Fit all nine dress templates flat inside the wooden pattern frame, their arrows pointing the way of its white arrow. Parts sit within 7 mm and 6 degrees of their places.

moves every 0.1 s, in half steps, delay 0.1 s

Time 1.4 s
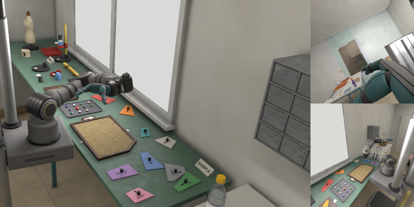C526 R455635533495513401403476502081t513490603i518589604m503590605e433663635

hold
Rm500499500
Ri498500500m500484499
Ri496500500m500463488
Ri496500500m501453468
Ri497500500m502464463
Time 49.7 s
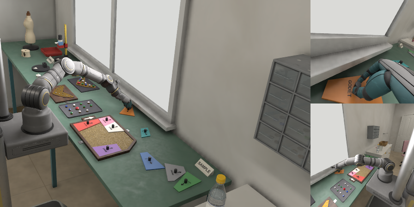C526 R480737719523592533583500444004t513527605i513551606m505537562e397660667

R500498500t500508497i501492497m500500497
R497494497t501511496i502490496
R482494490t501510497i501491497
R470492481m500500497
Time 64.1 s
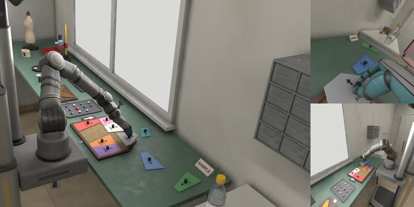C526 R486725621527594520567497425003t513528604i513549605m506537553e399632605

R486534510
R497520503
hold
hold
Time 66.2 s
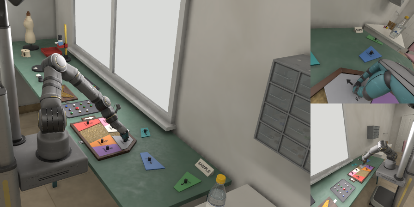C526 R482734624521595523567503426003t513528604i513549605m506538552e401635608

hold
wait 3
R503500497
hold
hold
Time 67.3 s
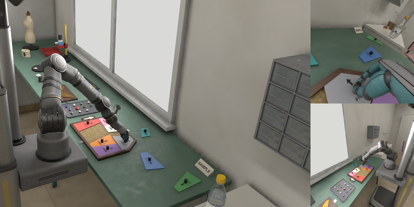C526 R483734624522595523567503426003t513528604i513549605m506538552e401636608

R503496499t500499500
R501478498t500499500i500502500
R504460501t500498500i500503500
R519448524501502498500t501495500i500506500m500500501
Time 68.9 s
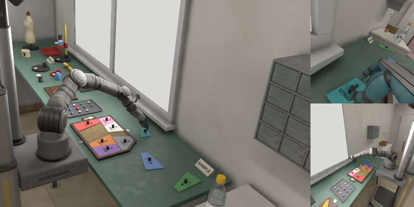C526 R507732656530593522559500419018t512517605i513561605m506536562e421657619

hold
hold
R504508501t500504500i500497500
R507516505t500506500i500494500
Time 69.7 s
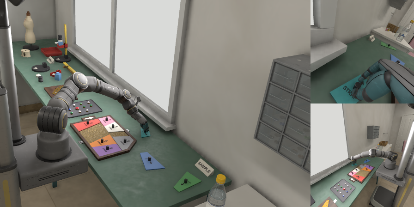C526 R508737657530593522559500419009t513524605i513554606m506536562e423660619

R501502498t500505500i501494500
Rt500505500i501494500
R501500498t500503499i500496499
R501498498t500507497i501493497m500500499
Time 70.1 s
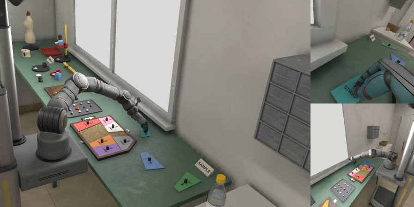C526 R508737657530593522559500419003t513527605i513550606m506536562e423661619

R501484498t501511496i502489495m500500497
R501466498500498500500
R495448496500490500500t501512496i502489496m500500497
R486438493500478500500m500500497
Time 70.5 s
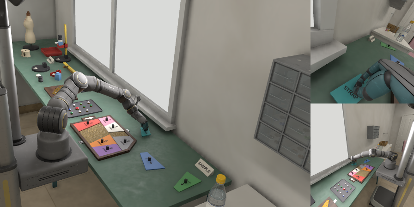C526 R508734657530593522559500420002t513527604i513549605m506536560e423659619

R473442486500460500500
R462452481500444500500m500500497
R450466474498428499500
R440478471498416499500
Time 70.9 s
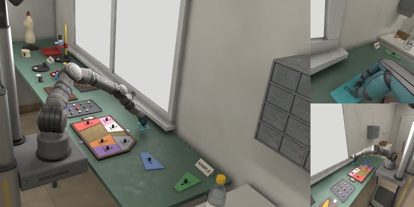C526 R504726655525593529576500435002t512528604i514549605m506536556e416648616

R435488469498408499500t502511497m500500498
R431496468500404500500
R431500468500402500500
R430500469500402500500m500501499
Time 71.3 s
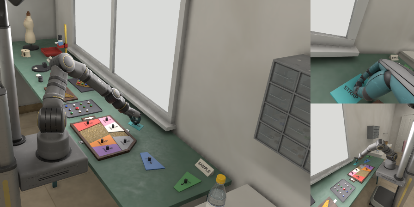C526 R493724651509593536598499479002t513528604i514549605m506536554e410633608

R431500472500404500500e541440436
R433500473502406501500e547452442
R438502476502412501500
R446508479502422501500
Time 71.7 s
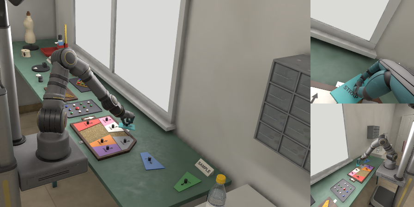C526 R482724646490593536595498531003t513528604i514549605m506537553e415623598

R455514482502436501500
R465524486500448500500
R478534490499464502500
R487540494499478502500
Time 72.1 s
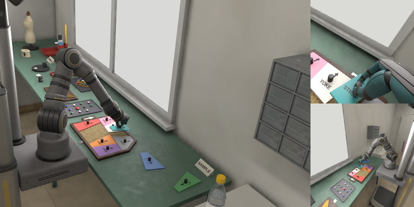C526 R474726644479593531578497562003t513528604i514549605m506537553e421622595

R495532496
hold
hold
hold
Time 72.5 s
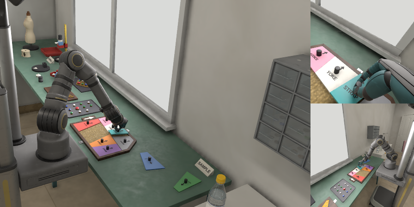C526 R472731643476593529574498567003t513528604i514549605m506537553e423625598

R503500499
hold
R503502499499500502500
R504508501495500507500
R504514501493502508500
R504516499
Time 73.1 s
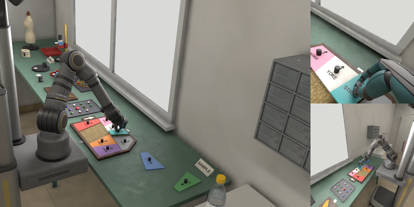C526 R473732643474593528574500567003t513528604i514549605m506537553e424625599

R503512499
R504508499499500502500
hold
R506500502
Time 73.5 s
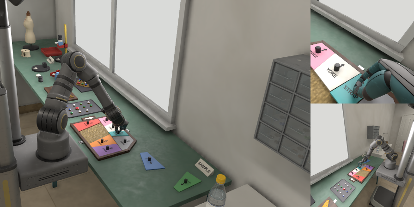C526 R473734643473593526574503567003t513528604i514549605m506537553e425627600

R506500502501500498500
R504500499501500496500
R503502499502500494500
R501504498504500495500
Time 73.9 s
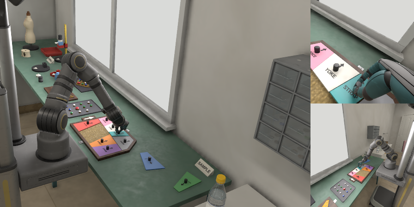C526 R473734643473593526574502567003t513527604i514549605m506537553e425627600

hold
hold
hold
hold
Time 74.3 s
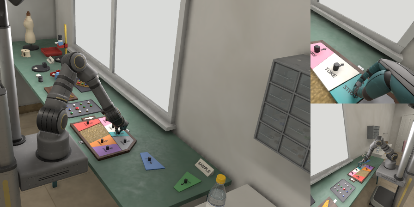C526 R473735643475593528574500567003t513527605i514549605m506537553e425628601

Rt501509498i501492498m500500499
R502502501t500503499i500497499m500500499
Rt500499500i500501500m500500501
R500496500t500499500m500500501
R501476498t500499500i500502500
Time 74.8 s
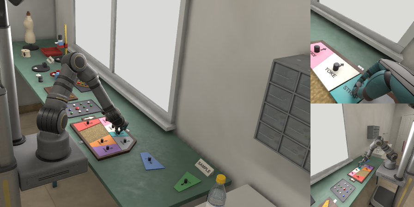C526 R473735643475593528574500567005t513526605i513550605m506537553e425628601

R504456495500502500500t500498500i500503500
R517444481500514500500t500495500i500507500m500500501e485462457
R533448461500528500500t500492500i500510500m500501503
R556464435500548500500t500494500i499508500m499500504
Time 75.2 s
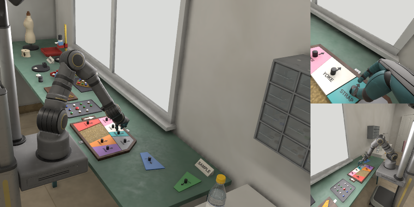C526 R475729642476593529577500564011t513522605i513554605m506537554e424624597

R578480410500566500500m499500505
R595492391498582499500m500500504e498494493
R606498378498592499500m500500502e502504507
R612500374498596499500m500500502e505512517
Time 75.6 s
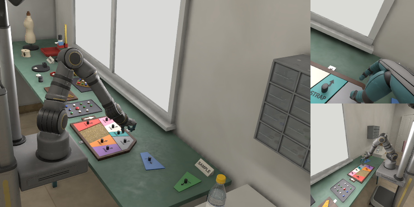C526 R487725629488593535594500534019t513518605i513561605m505537560e423620592

R613500370500598500500e513520524
R613500370498600499500
R615500370498600499500m500500501
R616500373498600499500
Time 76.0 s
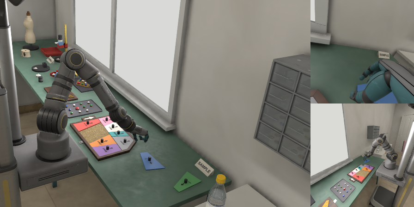C526 R505725608507593536598500481019t513518605i513561605m505537561e425622594

R616500373500600500500
R616500373500600500500m500500501
R616500373498600499500
R615500375497600501500e595564501
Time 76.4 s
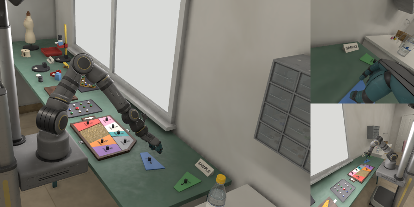C526 R524725588524593527574501433019t513518605i513561605m505537562e433628597

R615500377497598501500
R611500382500594500500
R601504391500586500500
R587512407500574500500
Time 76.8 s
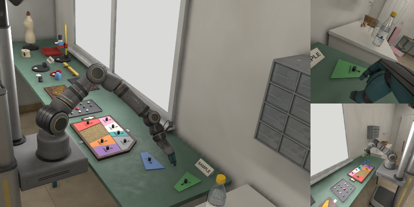C526 R543725568534594511529500404019t513518605i513561605m505537562e449638597

R570524425500560500500
R548540447500542500500
R531548466500526500500
R514540484
